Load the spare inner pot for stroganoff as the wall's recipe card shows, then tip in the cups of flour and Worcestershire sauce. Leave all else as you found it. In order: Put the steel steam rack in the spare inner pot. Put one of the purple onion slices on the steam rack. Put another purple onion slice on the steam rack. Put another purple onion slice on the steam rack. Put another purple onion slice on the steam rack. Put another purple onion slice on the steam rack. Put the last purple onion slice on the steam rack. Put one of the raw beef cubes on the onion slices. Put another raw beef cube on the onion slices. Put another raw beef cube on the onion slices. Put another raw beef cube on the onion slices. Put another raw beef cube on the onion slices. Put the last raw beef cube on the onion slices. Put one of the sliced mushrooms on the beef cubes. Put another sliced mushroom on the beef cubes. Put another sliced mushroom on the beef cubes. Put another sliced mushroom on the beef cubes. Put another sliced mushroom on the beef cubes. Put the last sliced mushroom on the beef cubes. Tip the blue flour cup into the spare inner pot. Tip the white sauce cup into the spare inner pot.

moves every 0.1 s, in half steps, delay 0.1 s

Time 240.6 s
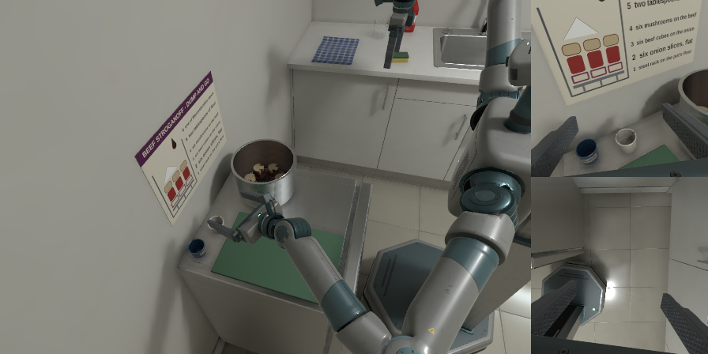C546 R609651538500600500548500588128e694593548 L454684394429536560565500576128e549670284

hold
hold
hold
hold
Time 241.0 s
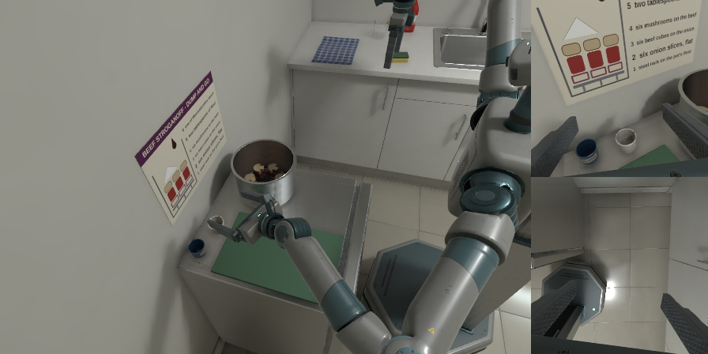C546 R609651538500600500548500588128e694593548 L454684394429536560565500576128e549670284

done
